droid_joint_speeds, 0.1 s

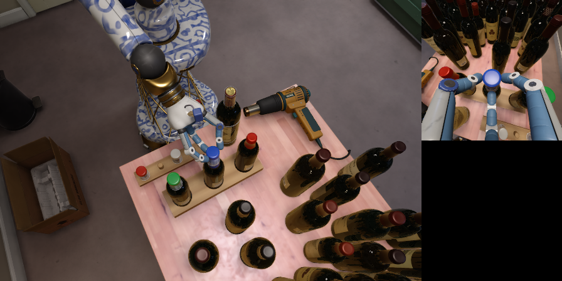R joints 73 36 74 112 135 -13 -54, 632 -59 267, 73 22 -64, -6 -92 -39, 37, tips 0 -27 147, 23 14 147, -22 13 147. Torso joints 476. Base. Camera 864 -159 921, -36 16 -92, 43 90 -1

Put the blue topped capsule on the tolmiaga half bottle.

[-0.23, -0.03, -0.38, 0.12, -0.14, 0.32, 0.13, 0.75, 0.000, 0.000, 0.000, 0.000, 0.000, 0.000, 0.000, 0.000, 0.000, 0.000, 0.000, 0.000, 0.00]
